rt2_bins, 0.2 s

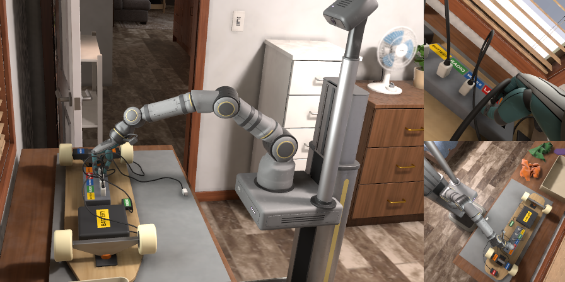R 679 -59 77, 6 14 -99, 100 -2 5, 2, tips 16 29 104, 13 49 106, 6 38 53. Base. Camera 768 1495 842, -27 -88 -38, -96 26 8

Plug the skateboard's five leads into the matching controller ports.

0 128 128 133 128 128 128 255 128 128 128 128 128 128 128 128 128 128 128 128
